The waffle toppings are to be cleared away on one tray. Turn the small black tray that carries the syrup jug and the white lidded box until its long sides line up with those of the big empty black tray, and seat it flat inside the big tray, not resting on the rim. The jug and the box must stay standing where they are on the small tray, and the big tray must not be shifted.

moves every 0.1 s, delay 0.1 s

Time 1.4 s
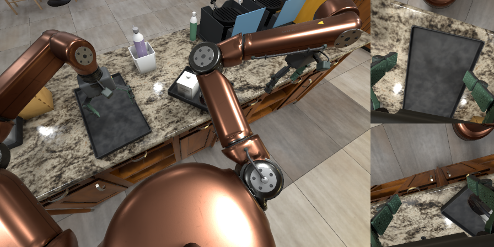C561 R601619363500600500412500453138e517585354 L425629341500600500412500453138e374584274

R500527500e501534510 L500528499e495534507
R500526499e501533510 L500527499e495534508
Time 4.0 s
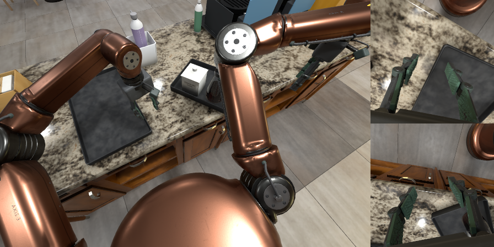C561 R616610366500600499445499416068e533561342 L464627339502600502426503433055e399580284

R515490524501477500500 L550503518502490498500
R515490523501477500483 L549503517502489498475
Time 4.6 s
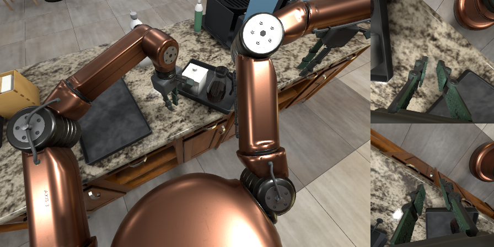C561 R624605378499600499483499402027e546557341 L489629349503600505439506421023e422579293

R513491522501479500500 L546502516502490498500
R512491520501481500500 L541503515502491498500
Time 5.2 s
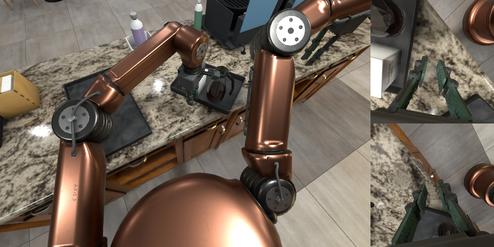C561 R629602387499600499512499401026e556555340 L507630355504600507451508413023e439580296

R500498500500499499500
hold
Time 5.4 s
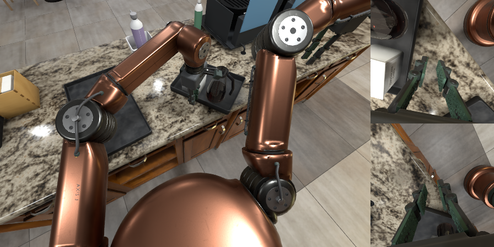C561 R630602388499600500513500401026e557555340 L508630356504600507451509413023e439579296

hold
hold
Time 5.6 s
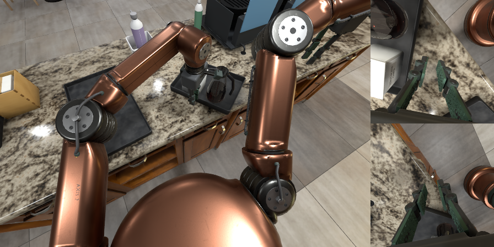C561 R630602388500600499514499401026e556555340 L508630355504600508452509413023e439579296

hold
hold
R499499499
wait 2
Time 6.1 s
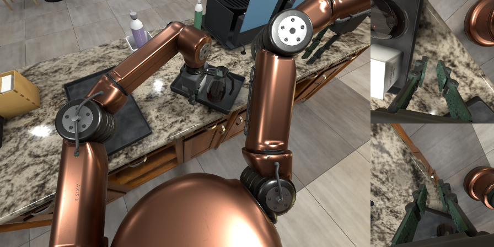C561 R630602388500600499514499401026e556555340 L508630355504600508452509413023e439579296

L503499505
L507500512
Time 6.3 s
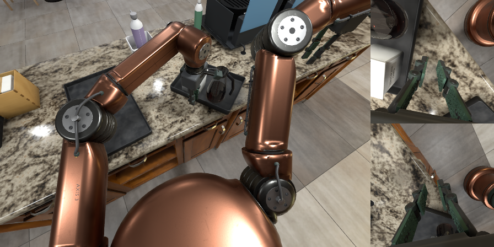C561 R629602388500600499514499401026e556555340 L508630356504600508452509413023e439579296

L514503522
L519508530501500500500
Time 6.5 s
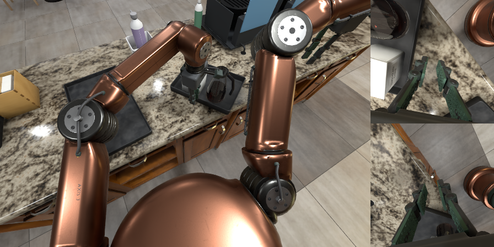C561 R629602388500600499514499401026e556555341 L509630358504600507452509413023e444580296

L520514532
L518520530
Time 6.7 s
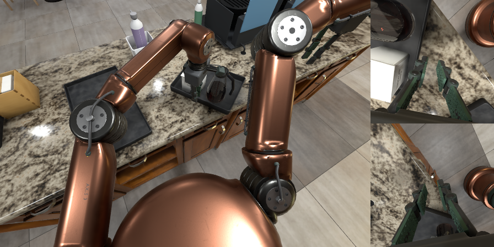C561 R629602388500600499514499401026e556555340 L512632363504600507452508413023e452582297

L513524522
L508527514
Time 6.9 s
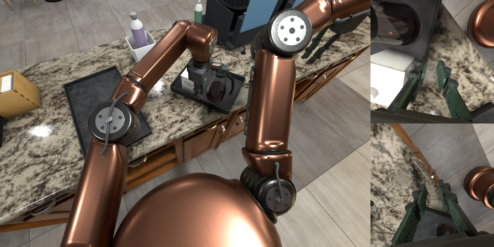C561 R629602388500600499514499401026e556555340 L515635368504600507452508413023e460585297

L503528507
L500528503
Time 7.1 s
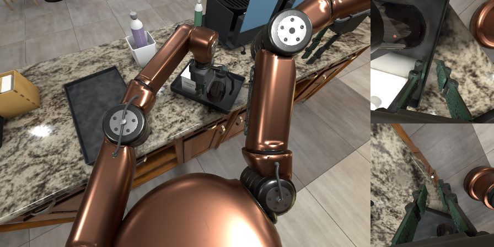C561 R629602388500600499514499401026e556555340 L517640370504600508452509413023e461588297

L500525501
L500523499
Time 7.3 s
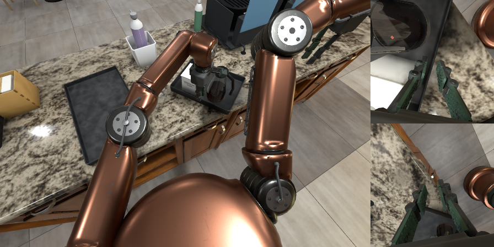C561 R629602388500600499514499401026e556555340 L517644371504600508452509413023e460590297

L500520499
L500516499
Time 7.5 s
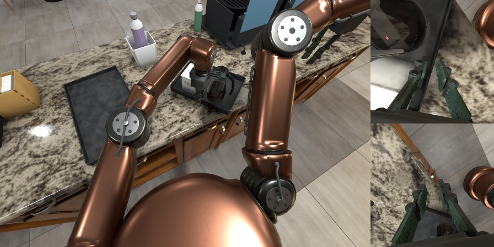C561 R629602388500600499514499401026e556555340 L517648371504600508452509413023e459592298

L500510500
L500504500
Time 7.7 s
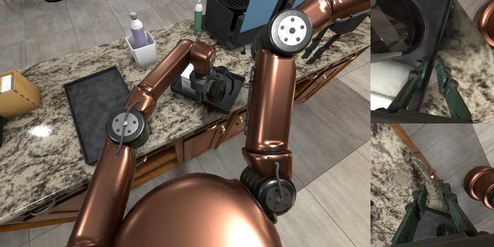C561 R629602388500600499514499401026e556555340 L517651371504600508452509413023e459593298

hold
L499500499500500499477
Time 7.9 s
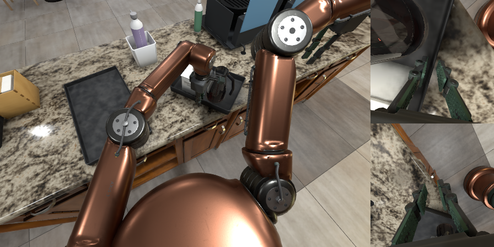C561 R629602388500600499514499401026e556555340 L517652371504600508452509413023e459593298

hold
hold
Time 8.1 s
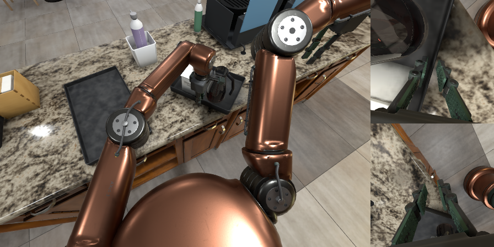C561 R629602388500600499514499401026e556555340 L517652371505600508452510413018e458593298

hold
hold
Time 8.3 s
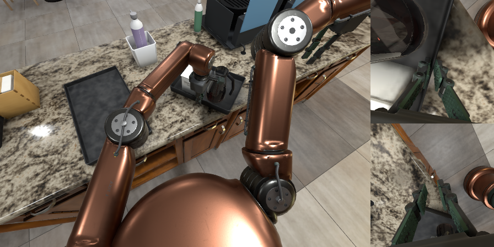C561 R629602388500600499514499401026e556555340 L517652370505600508452510413007e458593298

hold
hold
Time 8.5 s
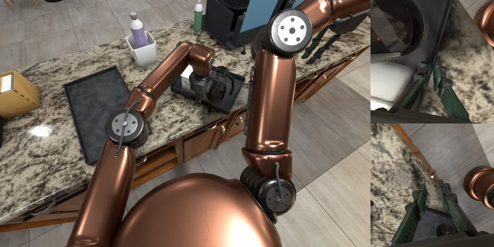C561 R629602388500600499514499401026e556555340 L517652370505600508452509413006e459593298

hold
hold
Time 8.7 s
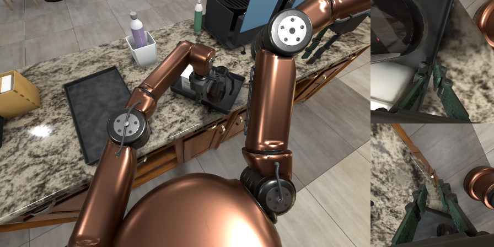C561 R629602388500600499514499401026e556555340 L517652370504600506452507413006e460593298

hold
R494500499500498500500 L498498500
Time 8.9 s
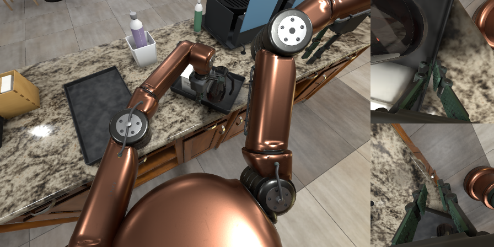C561 R629602388500600499514499401026e556555340 L517652370504600506452507413005e461593298

R488502501500495500500 L494496500502501499500
R476504503500490500500 L485494500501503500500
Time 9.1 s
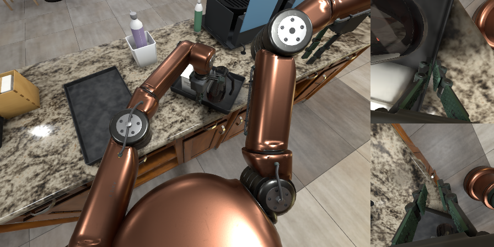C561 R629602388500600499515499401026e554555340 L516652370504600506452507413005e460593298

R465505505500485500500 L475492500501505500500
R455505507500480500500 L464491500501507500500
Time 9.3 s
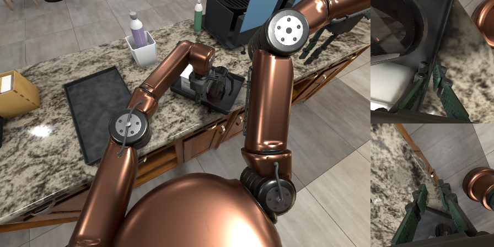C561 R625603388500600499520499402026e550555340 L514652370503600505450505414005e458593298

R448506508500478500500e459494493 L458491499502509499500
R446506507500477500500 L454492498502510499500
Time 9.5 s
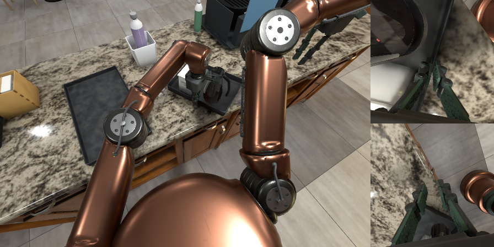C561 R618604390500600499532499405026e543554339 L508652370502600503446504416005e452593298

R445506507500476500500 L453492497503510498500
R445506507500476500500 L453493498503510498500
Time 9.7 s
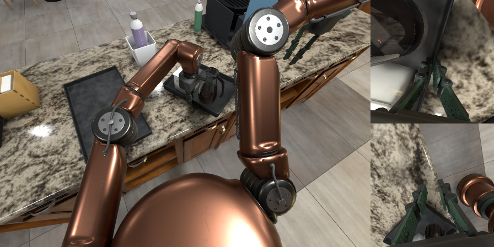C561 R609606391500600499544499410026e536553337 L501651369502600503441504420005e444592299

R445507508500476500500 L453489499503510498500
R444507508500476501500 L453490499502510498500
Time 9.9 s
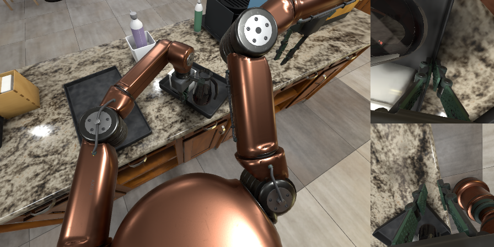C561 R599607393501600499556499417026e529553336 L493651369503600503436504423005e436592298

R445507508500476501500 L454491499502510498500
R445506508500476501500 L454493499503509497500
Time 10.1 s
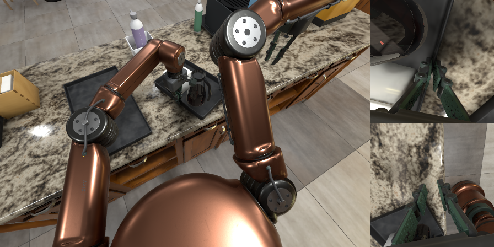C561 R590608395500600499567499426026e524553334 L485650369502600502431503428005e430592297

R445507508500476500500 L454494499503509496500
R445507508500476500500e472499486 L454494499503509496500
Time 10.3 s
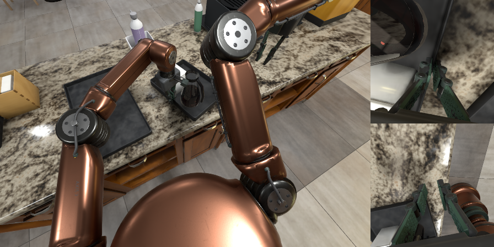C561 R581610396500600499577499436026e518553332 L477650369503600502427504432005e424592296

R445507508500476501500 L455494499503510497500
R446506508500476501500 L456494500503509496500
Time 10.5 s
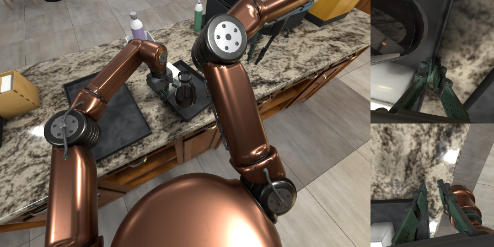C561 R572611398501600499585499448026e514553329 L470650369503600503423504436005e418592295

R446507508501476501500 L457494500503509496500
R446507508501477501500 L461496500504508495500
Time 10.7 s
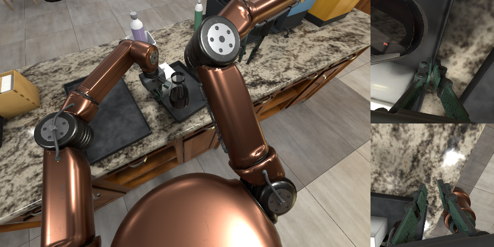C561 R563612400501600499592499460026e509553327 L462650369504600503419505441005e413593293

R445507508501477501500 L467499499504507495500
R446506508500476501500 L478500499504504494500
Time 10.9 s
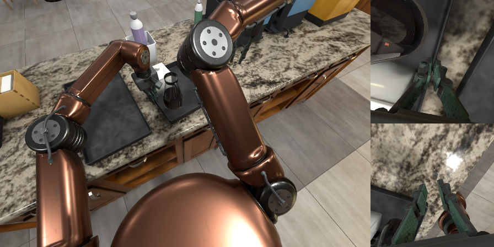C561 R554614401500600499596499473026e506554325 L455651369505600503417506445006e408594291

R446507508500476500500 L488499500504502495500
R446507508500476500500 L496498500504501495500
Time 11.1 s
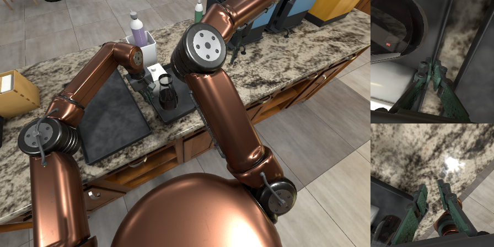C561 R545615403500600499599500487026e503555324 L452652369507600504415508447006e405595290

R445507508500476501500 L499496499503501496500
R446507508500476501500e489504493
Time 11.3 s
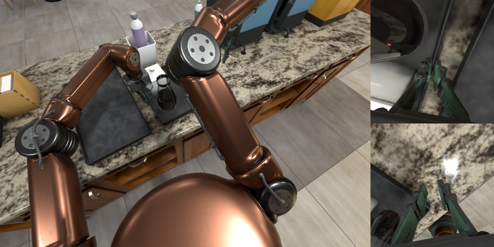C561 R536617405501600499600499500026e500556322 L451652369508600505415509448006e405595290

R446507508500476501500
R446507508501476501500
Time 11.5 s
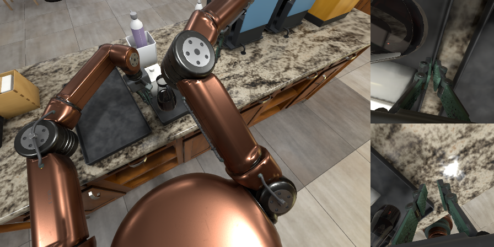C561 R526618406501600499599500515026e498557321 L451652369508600505415509448006e404595290

R446507508501476501500
R449507508501478501500
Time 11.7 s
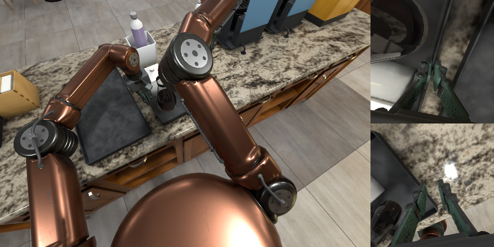C561 R517619408501600499596500528026e496558321 L451652369508600505415509448006e404595290

R454506507500480501500
R464504505500484501500
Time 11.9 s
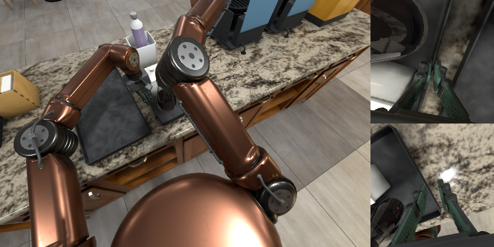C561 R509620410501600500591500541026e495560321 L451652369508600505415509448006e404595290

R475502503500489501500
R486501501
